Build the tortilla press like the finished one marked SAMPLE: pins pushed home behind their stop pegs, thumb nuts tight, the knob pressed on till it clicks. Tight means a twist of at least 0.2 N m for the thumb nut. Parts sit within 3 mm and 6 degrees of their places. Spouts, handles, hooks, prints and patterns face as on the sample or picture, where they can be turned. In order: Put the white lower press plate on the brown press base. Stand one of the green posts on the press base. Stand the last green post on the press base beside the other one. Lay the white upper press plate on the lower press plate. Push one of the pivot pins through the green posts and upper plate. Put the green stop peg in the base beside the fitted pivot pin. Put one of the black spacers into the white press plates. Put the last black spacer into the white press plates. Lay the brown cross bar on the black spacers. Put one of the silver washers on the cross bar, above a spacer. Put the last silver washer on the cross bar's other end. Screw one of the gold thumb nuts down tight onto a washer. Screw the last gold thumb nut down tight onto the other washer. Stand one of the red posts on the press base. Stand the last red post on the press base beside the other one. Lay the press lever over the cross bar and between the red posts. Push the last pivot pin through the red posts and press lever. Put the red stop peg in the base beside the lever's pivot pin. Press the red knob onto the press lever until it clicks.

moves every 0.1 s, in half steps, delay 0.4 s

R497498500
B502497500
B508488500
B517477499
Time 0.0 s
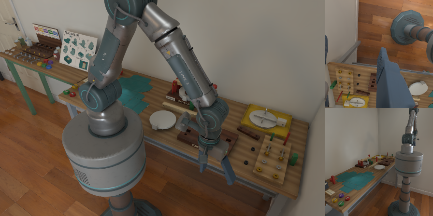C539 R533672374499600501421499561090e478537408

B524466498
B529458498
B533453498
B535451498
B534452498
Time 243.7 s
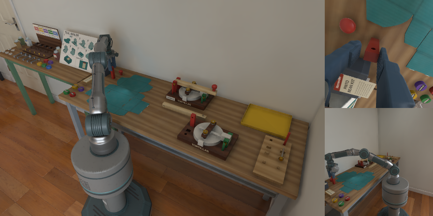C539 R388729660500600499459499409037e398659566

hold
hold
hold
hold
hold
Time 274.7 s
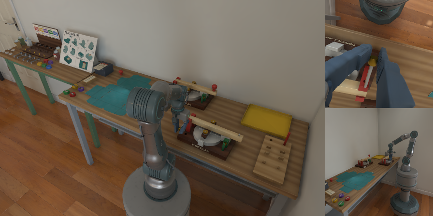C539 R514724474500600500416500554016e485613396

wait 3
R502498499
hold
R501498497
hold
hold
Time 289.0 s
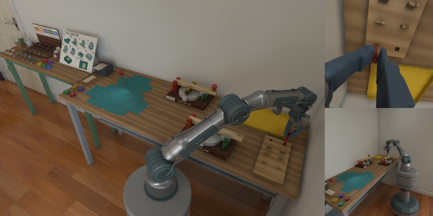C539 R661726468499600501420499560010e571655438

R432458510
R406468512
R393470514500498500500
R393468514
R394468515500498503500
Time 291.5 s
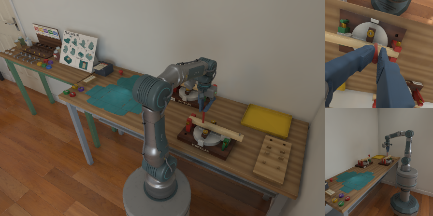C539 R544693483501600500417501556010e488612408

R488560503
R498566501
R500564500
R499554498
R499542498
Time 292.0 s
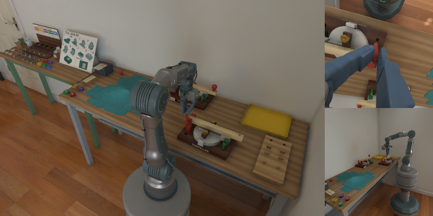C539 R524702486500600500417500555010e487612403

R499524498
hold
hold
hold
hold
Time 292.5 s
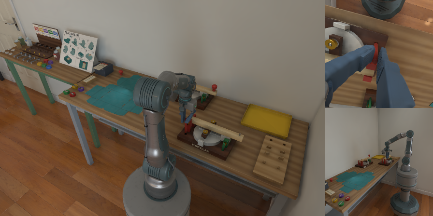C539 R524716486499600500417500555010e489612408

hold
R501498497
R502498496
hold
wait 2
R502502503501498502500
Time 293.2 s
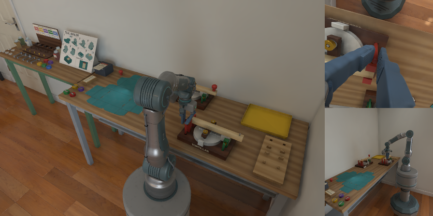C539 R525717486499600500417500555010e489612408

R504506507502498503500
R503508505
R500510500
R499516498
R499522498
R499522498
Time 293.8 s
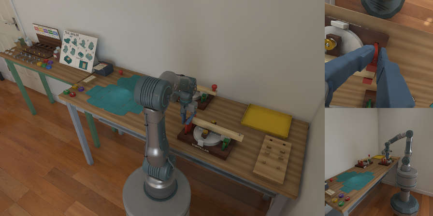C539 R525718487498600501416498555010e490612410

R501524497
R501526497
R501524497
R498516497
hold
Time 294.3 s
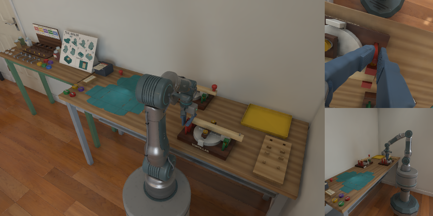C539 R525722487498600501416498555010e491612412

R498514497
hold
R499512496498500501510
R499506498
R500500500500500500500
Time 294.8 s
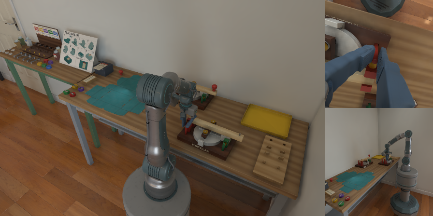C539 R525724487499600502416498555010e491612413

R500490500
hold
R499496498500500500492
hold
hold
hold
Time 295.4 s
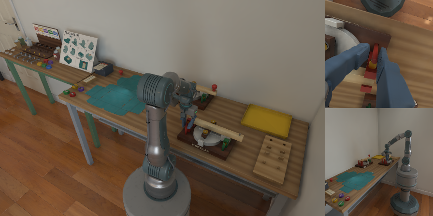C539 R526725488499600502416498555020e491612412

hold
R499498498500500500508
hold
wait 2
R499494498
R497484499
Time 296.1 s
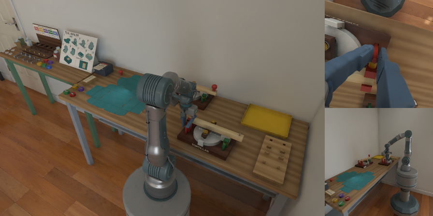C539 R526724488499600501416498555012e491612413

R496470498
R496456498
R499454498
R499462498
R500474500
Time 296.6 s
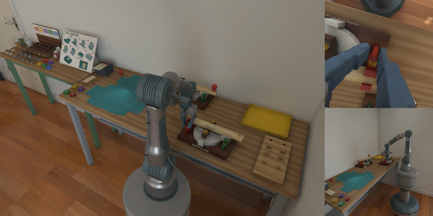C539 R525723488499600502416498555020e491612412

hold
hold
hold
B500502500
B500507500
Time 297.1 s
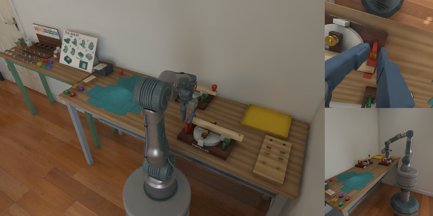C539 R525713488499600502416498555020e489612408

B499516500
R497498499 B499525500
B498533500
B498540500
B498546500
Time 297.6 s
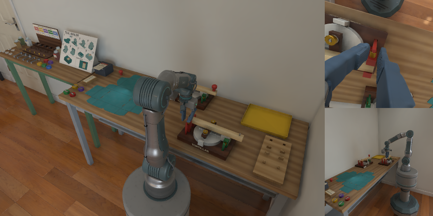C539 R524713489498600502416498555020e486612410

B498552501
B497558501
B497563500
B497566500
B496568501
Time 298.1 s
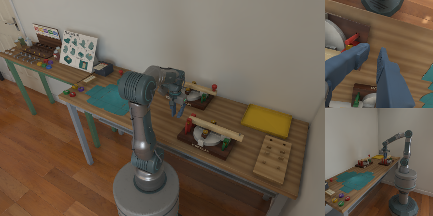C539 R507713501498600502416498555020e468612423

B496570501
B497571500
B497570500
B497568500
B497565501
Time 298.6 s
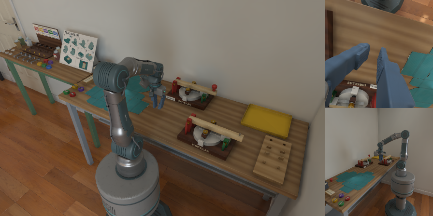C539 R478713522498600502416498555020e439612444

B497561501
B497557500
B497552500
B498545500
B498538500
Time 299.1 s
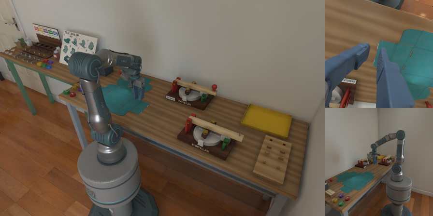C539 R448713545499600501416498554020e410612466

B499531500
B499523500
B499515500
hold
hold
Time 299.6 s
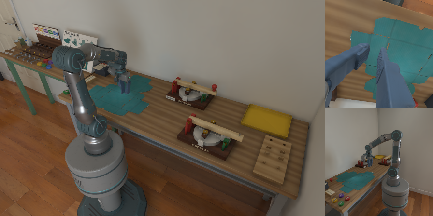C539 R428713559499600501416498554020e391612480

hold
hold
hold
R495490511500496500527
R492484527500490500500
